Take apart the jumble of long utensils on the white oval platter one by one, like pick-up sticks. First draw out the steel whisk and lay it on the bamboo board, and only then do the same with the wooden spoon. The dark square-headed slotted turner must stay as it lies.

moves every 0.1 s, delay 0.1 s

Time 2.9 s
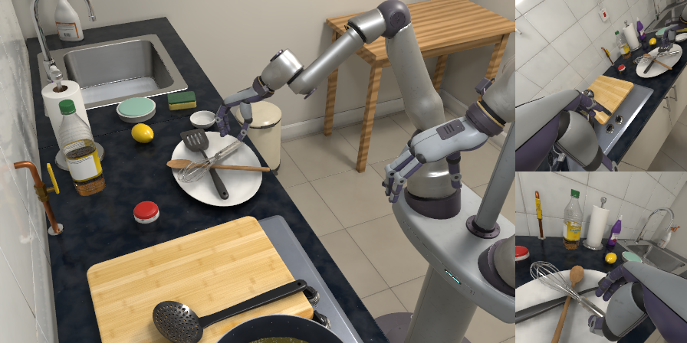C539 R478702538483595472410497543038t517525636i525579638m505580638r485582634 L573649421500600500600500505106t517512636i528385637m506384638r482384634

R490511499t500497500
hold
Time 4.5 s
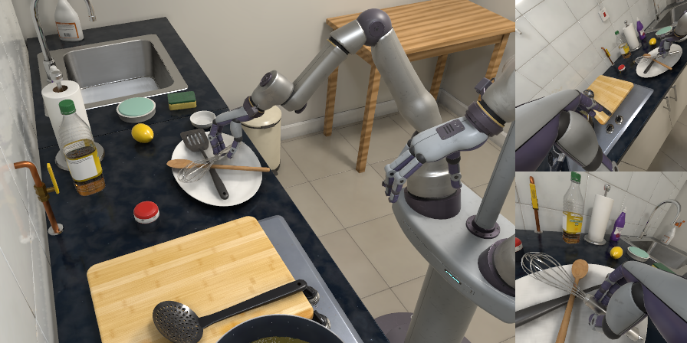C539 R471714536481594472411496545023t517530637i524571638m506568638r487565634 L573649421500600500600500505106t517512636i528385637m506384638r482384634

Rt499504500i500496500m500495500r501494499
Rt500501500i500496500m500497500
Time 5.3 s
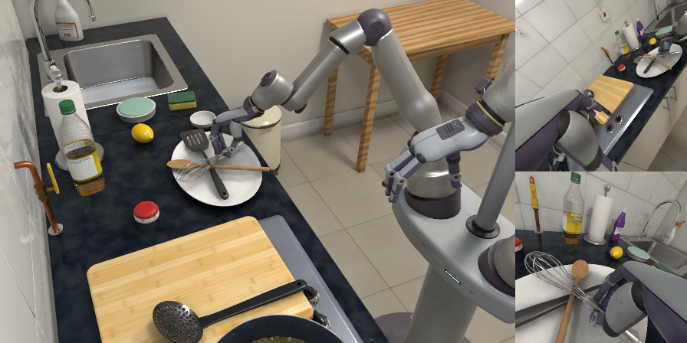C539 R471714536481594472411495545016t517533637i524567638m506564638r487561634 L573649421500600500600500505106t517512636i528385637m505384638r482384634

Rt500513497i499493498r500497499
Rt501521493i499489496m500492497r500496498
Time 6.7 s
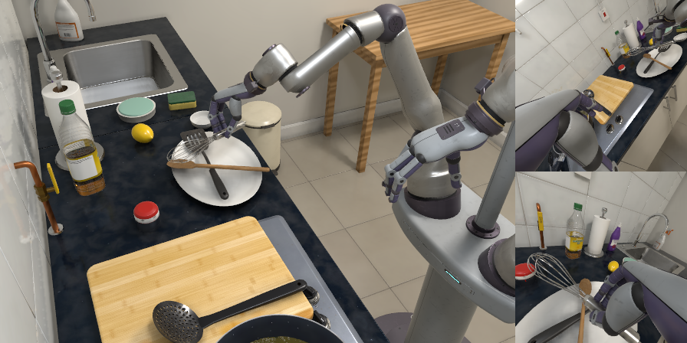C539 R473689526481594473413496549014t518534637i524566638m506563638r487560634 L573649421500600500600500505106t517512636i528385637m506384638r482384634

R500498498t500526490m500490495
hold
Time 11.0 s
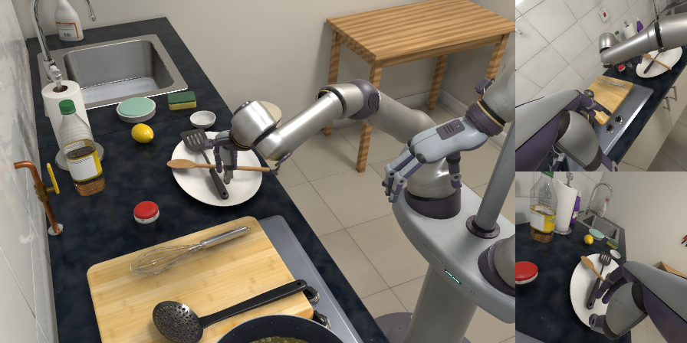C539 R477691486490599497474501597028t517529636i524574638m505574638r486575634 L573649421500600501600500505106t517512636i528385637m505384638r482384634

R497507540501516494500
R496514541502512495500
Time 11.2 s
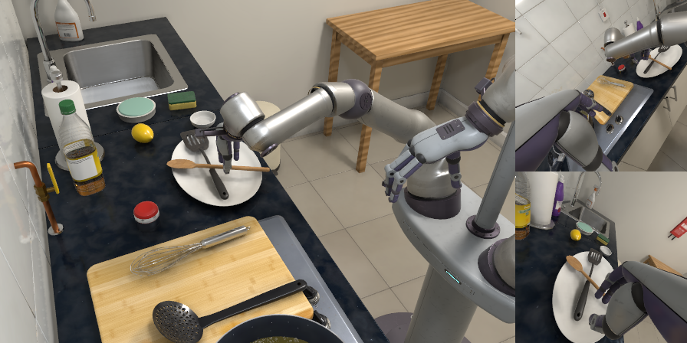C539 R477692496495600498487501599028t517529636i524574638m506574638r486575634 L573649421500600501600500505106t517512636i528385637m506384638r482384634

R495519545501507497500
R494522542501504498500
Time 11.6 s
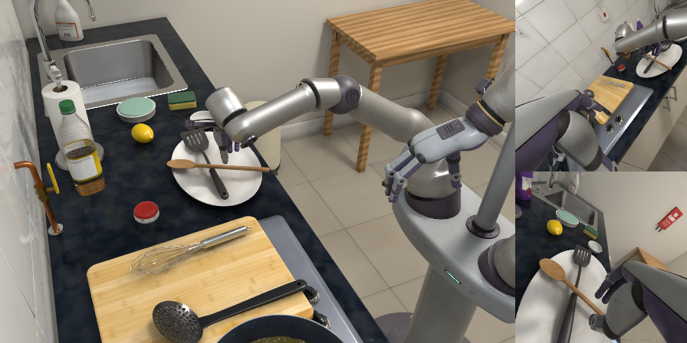C539 R475700515500600500500500600028t517529636i524574638m505574638r486575634 L573649421500600501600500505106t517512636i528385637m505384638r482384634

R496512517500502499500
R497508508
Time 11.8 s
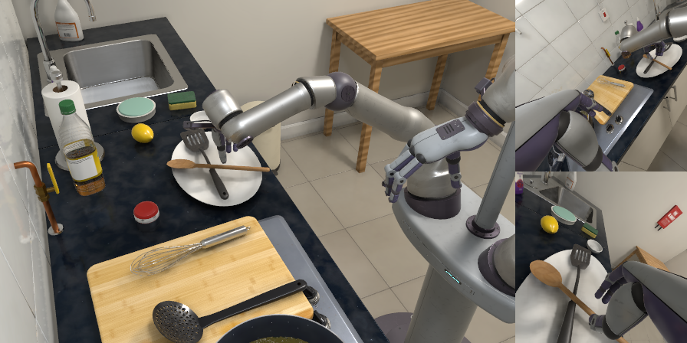C539 R474704521501600500502500600028t517529636i524574638m505574638r486575634 L573649421500600501600500505106t517512636i528385637m505384638r482384634

hold
hold
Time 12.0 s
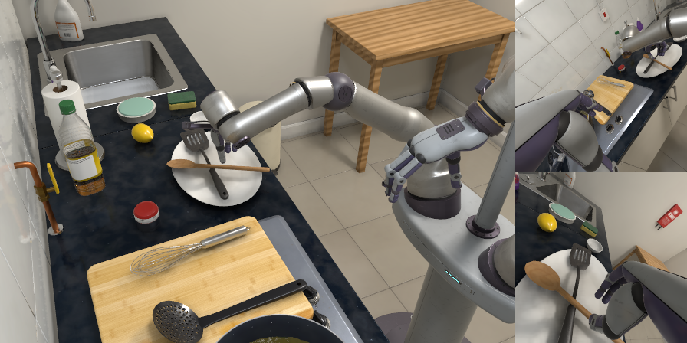C539 R473706523502600500503500600028t517529636i524574638m505574638r486575634 L573649421500600500600500505106t517512636i528385637m506384638r482384634

hold
R499511499
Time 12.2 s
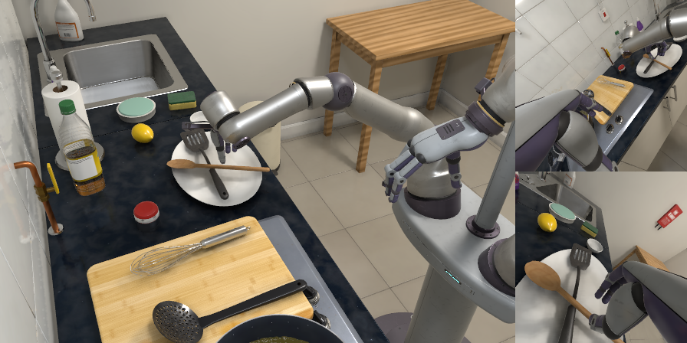C539 R473706523502600500503500600028t517529636i524574638m506574638r486575634 L573649421500600500600500505106t517512636i528385637m506384638r482384634

R497522499t500502501i500497500m500497500r500496500
R497523499500501501500t500504501i499495500m500495500r501494500
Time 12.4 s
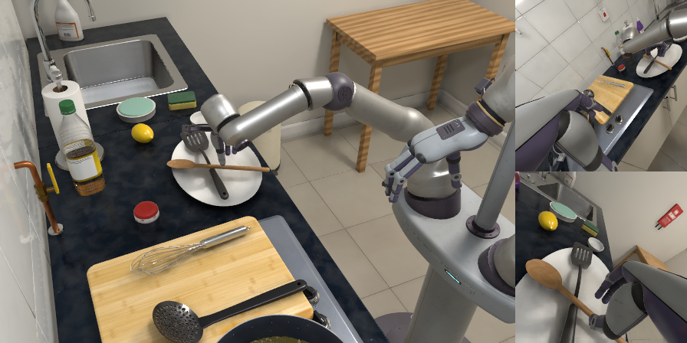C539 R473710523502600500503500600028t517529636i524574638m506574638r486574634 L573649421500600500600500505106t517512636i528385637m505384638r482384634

R498518498t500505500i499495500m500495500r501494500
R499510499t500506500i499494500m500495500r501494499
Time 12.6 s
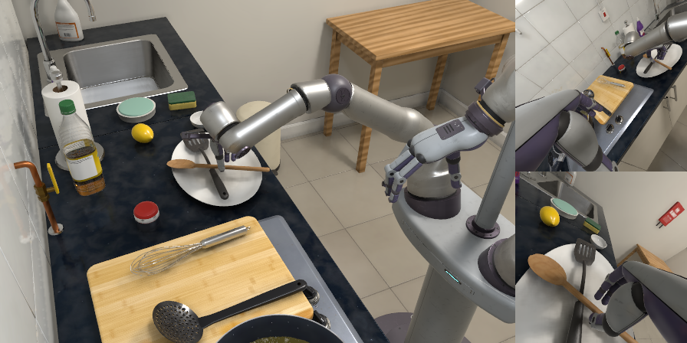C539 R472714523501600500503500600022t517532637i524570638m506570638r487570634 L573649421500600500600500505106t517512636i528385637m506384638r482384634

Rt500506500i499494500m500495500r501494499
Rt500505500i499494500m500495500r501494500
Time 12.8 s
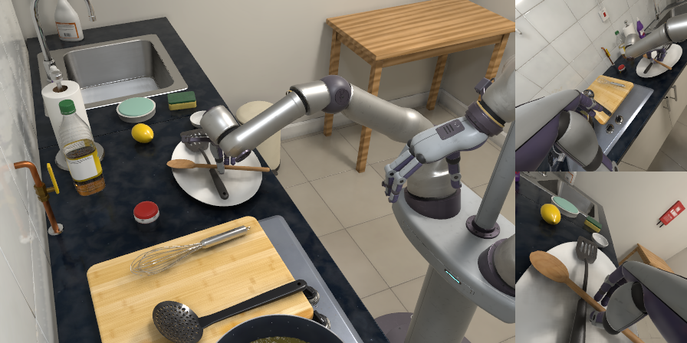C539 R472716522501600500503500600015t517535637i524567638m505567638r487566634 L573649421500600500600500505106t517512636i528385637m506384638r482384634

R500500500t500506500i499494500m500495500
Rt500501500i500499500m500495500r500495500
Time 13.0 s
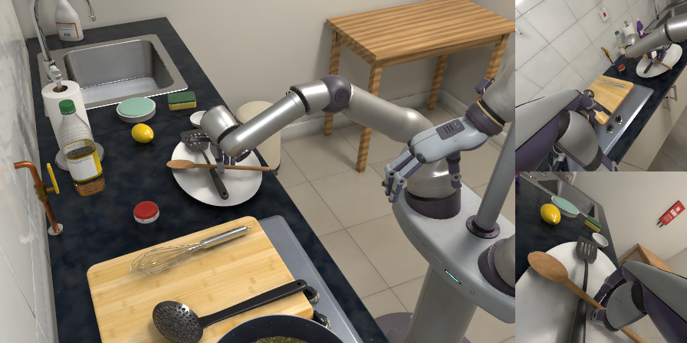C539 R472716522501600500503500600010t517538637i524564639m506564638r487562634 L573649421500600500600500505106t517512636i528385637m505384638r482384634

Ri500500499m500494500r500495500
Rt500506498i500495498m500499499r500495500
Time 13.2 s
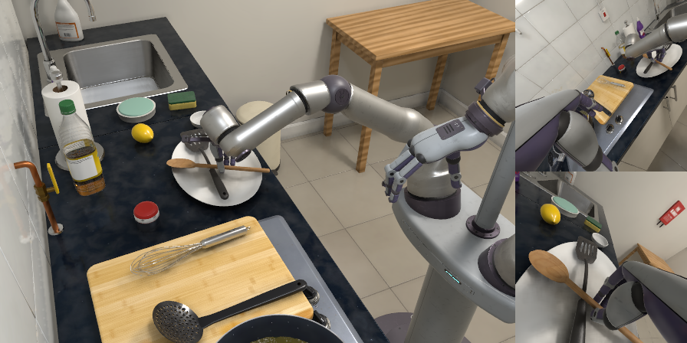C539 R472716522501600500503500600009t517537638i523564639m505562639r487560634 L573649421500600500600500505106t517512636i528385637m505384638r482384634

Rt500511497i499492498
Rt500515496i499491498m500499499r500498499
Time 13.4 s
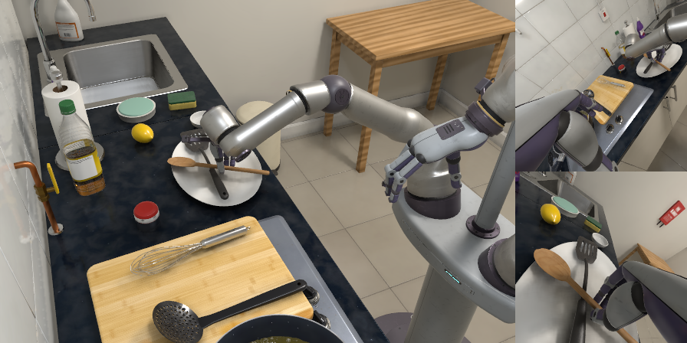C539 R472716522501600500503500600008t517537638i523563638m506561638r488557634 L573649421500600500600500505106t517512636i528385637m506384638r482384634

Rm500498499r500497499
hold
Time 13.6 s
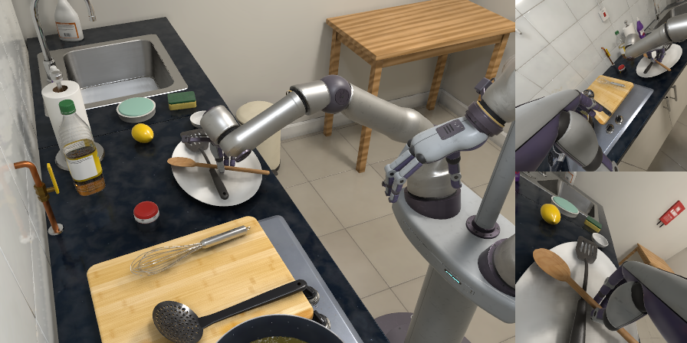C539 R472716522501600500503500600007t517538638i523562639m506561638r488557634 L573649421500600500600500505106t517512636i528385637m505384638r482384634

hold
Rt500507498i500496498m500499499r500499499
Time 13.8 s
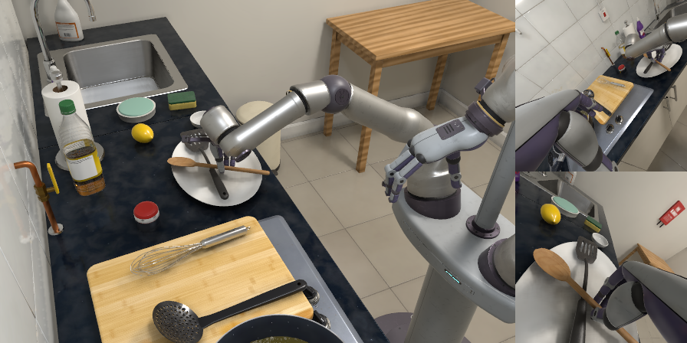C539 R472716522501600500503500600007t517538638i523562639m505561638r488557634 L573649421500600500600500505106t517512636i528385637m506384638r482384634

Rt500501500i500501500m500500501r500501500
Rt500499500m500501500
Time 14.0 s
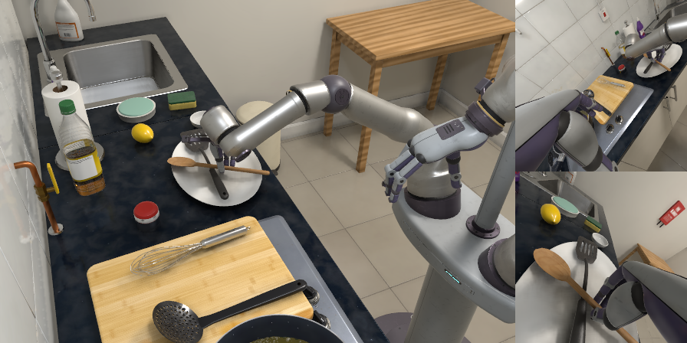C539 R472716522501600500503500600008t517538638i523563639m505561638r488557634 L573649421500600500600500505106t517512636i528385637m505384638r482384634

Rt500499500i500501500m500502500r500502500
Rt500498500i500502500m500503500r500503500
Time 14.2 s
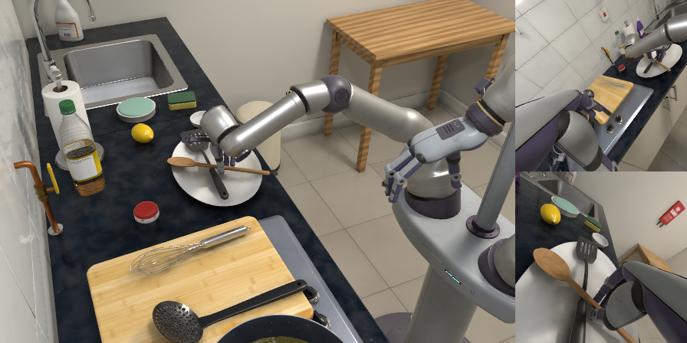C539 R472716522501600500503500600010t517537638i524564639m505562638r488558634 L573649421500600500600500505106t517512636i528385637m505384638r482384634

Rt500497500i500503500m500503500r500503500
Rt500497500i500504500m500504500r499508500
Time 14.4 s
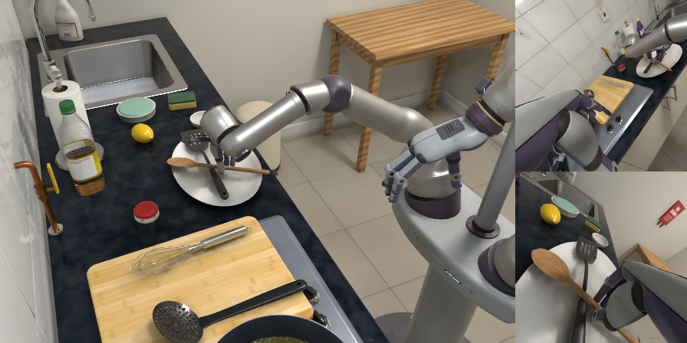C539 R472716522501600500503500600013t517536638i524565639m506564638r487560634 L573649421500600500600500505106t517512636i528385637m506384638r482384634

Rt500500499i500502499
hold
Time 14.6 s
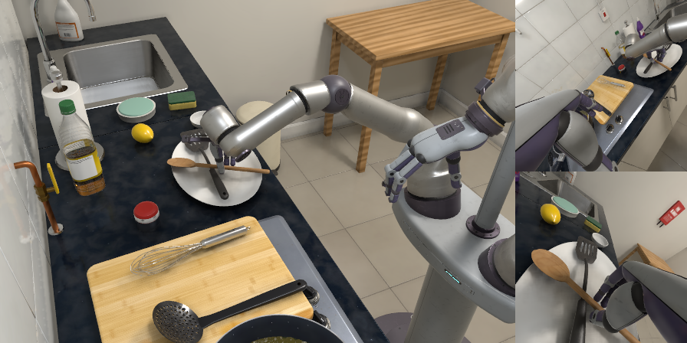C539 R472716522501600500503500600017t517534638i524568639m506566638r487565634 L573649421500600500600500505106t517512636i528385637m506384638r482384634

Rr500502499
hold
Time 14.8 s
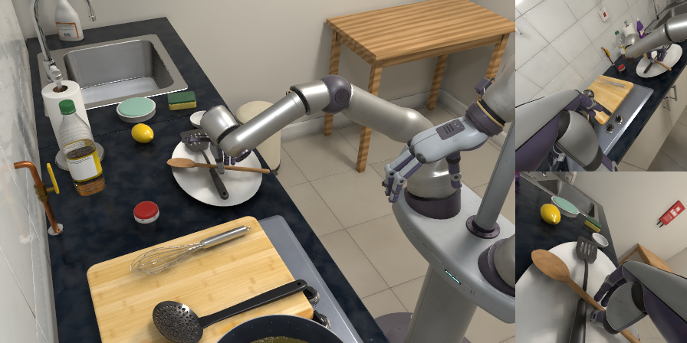C539 R472716522501600500503500600016t517535637i524568638m506567638r487567634 L573649421500600500600500505106t517512636i528385637m505384638r482384634

R500501500
Rt499506500i500495500m500494500r500495500
R500501500t499505500r500496500
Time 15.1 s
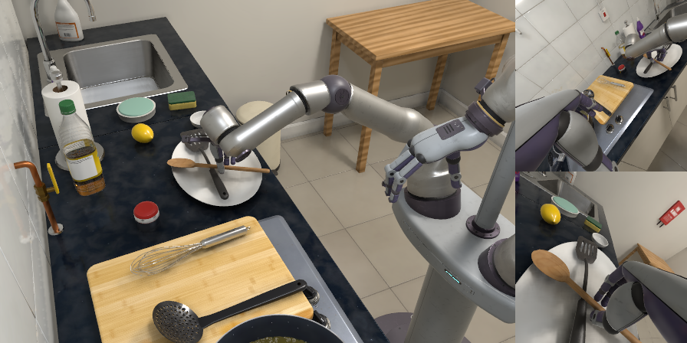C539 R472716522501600500503500600016t517535637i524568638m506567638r487568633 L573649421500600500600500505106t517512636i528385637m506384638r482384634

Rt500506500i500495500m500494500r500496500
Rt500502499i500499499m500499499r501494500
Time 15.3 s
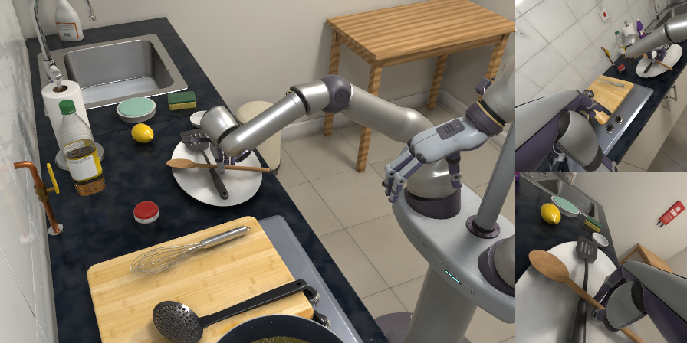C539 R472716522501600500503500600009t516538637i524564638m505563638r487565634 L573649421500600500600500505106t517512636i528385637m506384638r482384634

Rt501506498i500497499m500499499
Rt501510496i500495498m500497498
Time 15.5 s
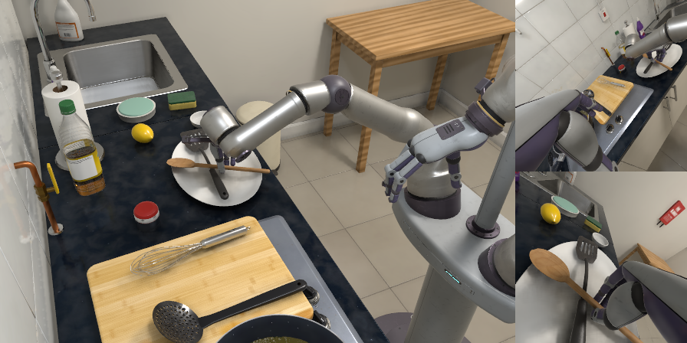C539 R472716522501600500503500600009t516538638i524564638m505563639r487562634 L573649421500600500600500505106t517512636i528385637m505384638r482384634

Rt501512496i500494498r500499500
Rr500499499
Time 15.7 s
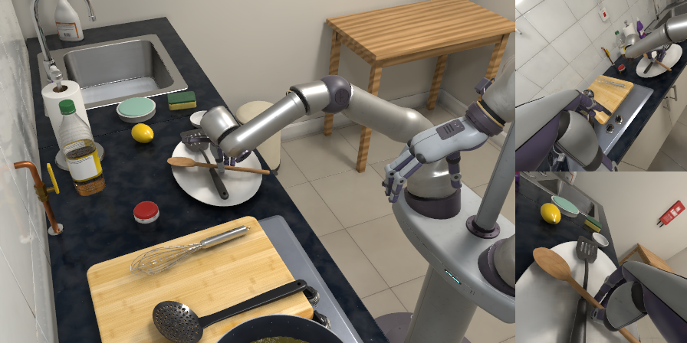C539 R472716522501600500503500600008t517539637i524564638m506563638r487560634 L573649421500600500600500505106t517512636i528385637m506384638r482384634

Ri499493498r500498499
hold
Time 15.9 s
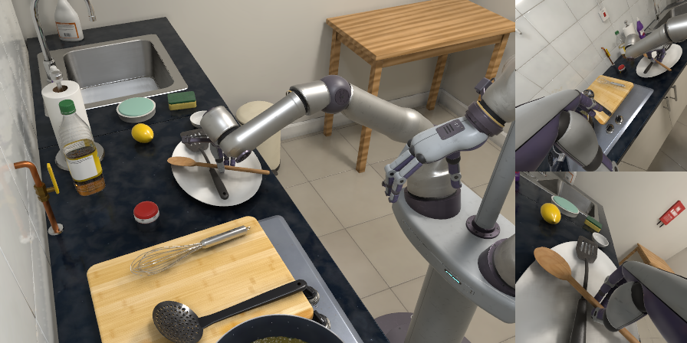C539 R472717522501600500503500600007t517540637i524564638m506562638r487560634 L573649421500600500600500505106t517512636i528385637m506384638r482384634

Rr500499500
hold
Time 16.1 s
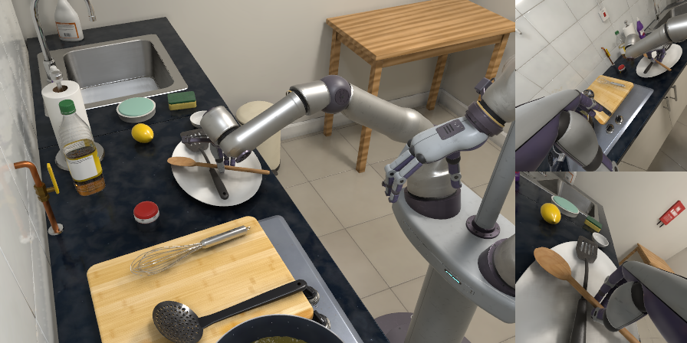C539 R472717522501600500503500600007t517540637i524564638m506562638r487560634 L573649421500600500600500505106t517512636i528385637m506384638r482384634

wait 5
Rt500516495i499491497m500495498r500497499
R500499500t501520493i499488495m500494497
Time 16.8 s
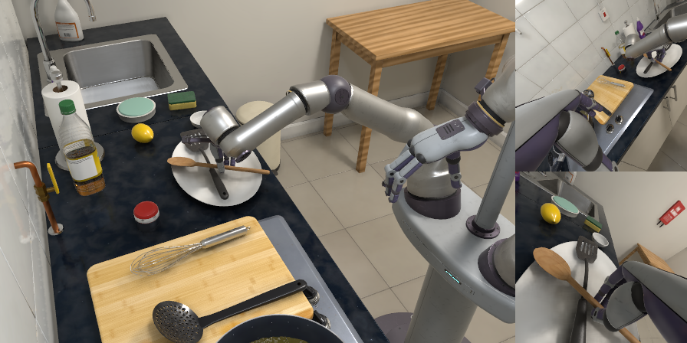C539 R472717522501600500503500600007t517540637i524564638m505562638r487560634 L573649421500600500600500505106t517512636i528385637m505384638r482384634

R501494501
R503488501t501521492i499487495m500494497r500497499
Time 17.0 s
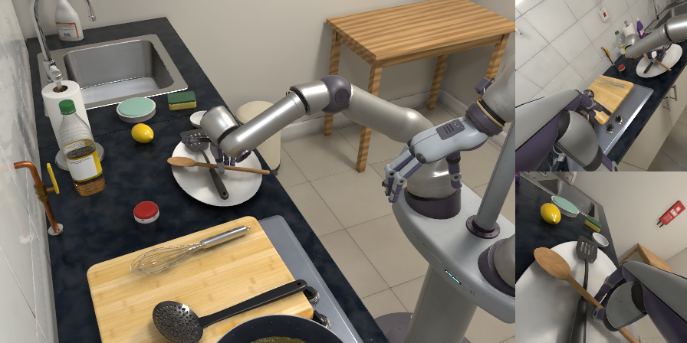C539 R472716522501600500503500600006t517540637i524564638m505562638r487559634 L573649421500600500600500505106t517512636i528385637m506384638r482384634

R505479500
R506471499500499500500i499488496
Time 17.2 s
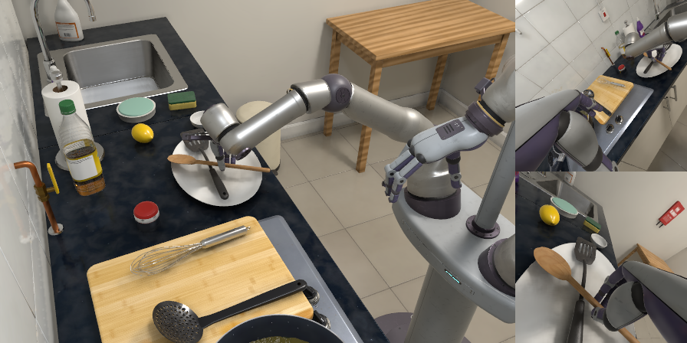C539 R473714523501600500504500600006t517540637i524563638m506562638r488559634 L573649421500600500600500505106t517512636i528385637m506384638r482384634

R509463496500498500500
R512460492500496500500
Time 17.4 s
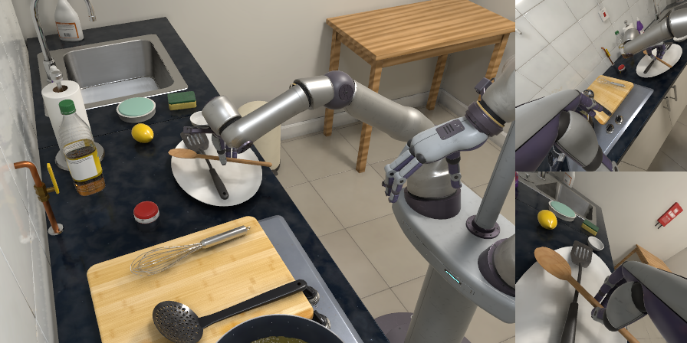C539 R474708522501600500503500600006t517540637i524564638m506562638r488559634 L573649421500600500600500505106t517512636i528385637m505384638r482384634

R513458489501495500500
R513457489501495500500
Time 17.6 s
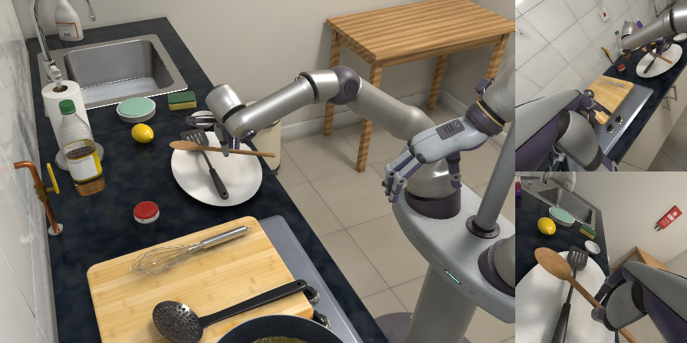C539 R477699521501600500500500600006t517540637i524564638m505562638r488559634 L573649421500600500600500505106t517512636i528385637m506384638r482384634

R512462489501496500500
R510468491500497500500
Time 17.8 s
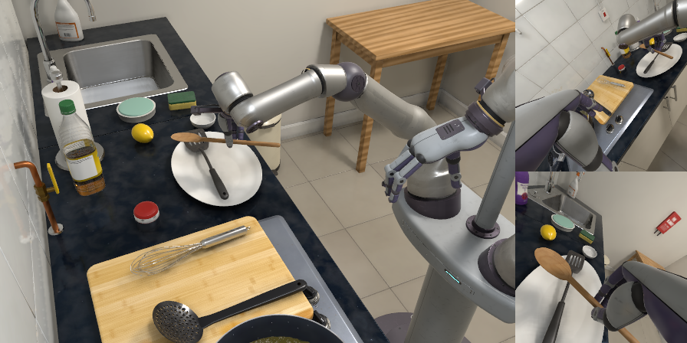C539 R480689518501600501496499600006t517540637i524564638m506562638r488559634 L573649421500600500600500505106t517512636i528385637m506384638r482384634

R507477493500498500500
R505483496
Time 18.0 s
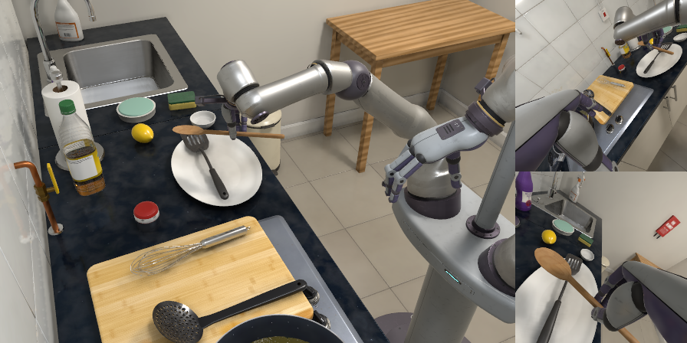C539 R482682516500600501494499600006t517540637i524564638m506562638r488559634 L573649421500600500600500505106t517512636i528385637m506384638r482384634

R502492498500499500500
R501498499
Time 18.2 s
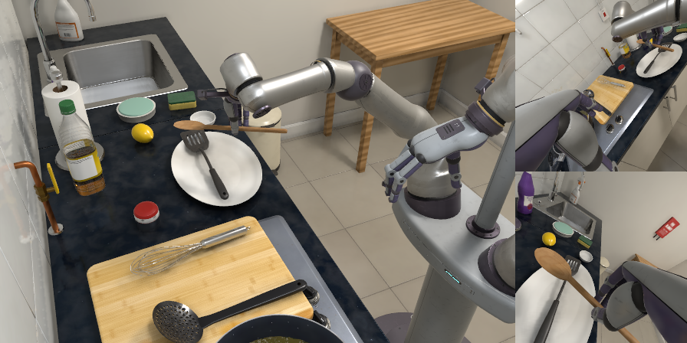C539 R483678515500600501493499600006t517540637i524564638m506562638r488559634 L573649421500600500600500505106t517512636i528385637m505384638r482384634

hold
R500500500
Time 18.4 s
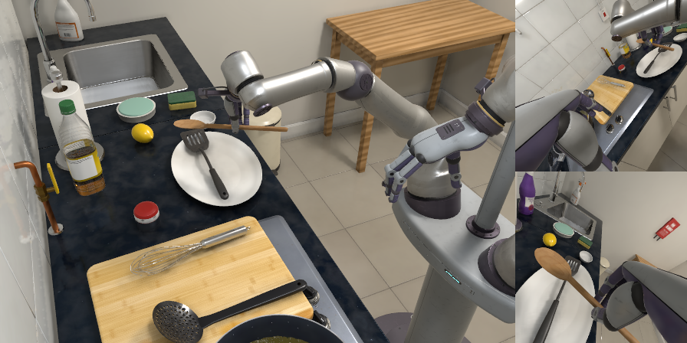C539 R484678515500600501492499600006t517540637i524564638m505562638r488559634 L573649421500600500600500505106t517512636i528385637m505384638r482384634

R500500498
R503500487501497500500t500520493i499487495m500495498r500497498
